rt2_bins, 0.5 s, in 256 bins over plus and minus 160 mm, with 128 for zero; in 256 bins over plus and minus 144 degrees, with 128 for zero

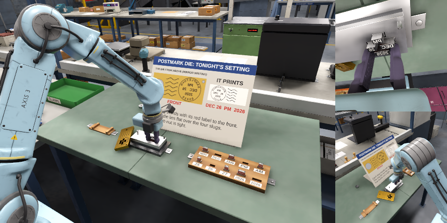R 517 -94 50, 1 0 -100, 0 -100 0, 26. Base. Camera -10 -473 542, 74 45 -51, 49 -87 -6

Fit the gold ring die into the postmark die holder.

0 130 153 156 125 128 134 39 128 128 128
